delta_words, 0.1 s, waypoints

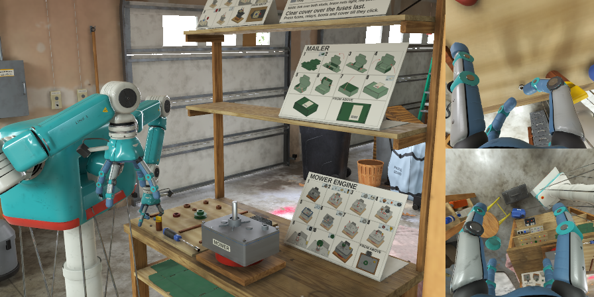R -221 307 980, 1 100 1, 32 -1 95, 126, tips 0 -73 123, 72 0 123, 0 72 123, -72 0 123. L -320 711 1859, 0 100 -1, 93 0 -37, 20, tips 0 16 111, 93 0 111, 0 -17 111, -96 0 108. Base. Camera 751, 0 21 98, 100 2 0

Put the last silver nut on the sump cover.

R right 1 away 1 tipaway 0i500500500r500500500 L down 5 ccw 1 close 1t500500500i503500497m500500500r500500500 B500500500
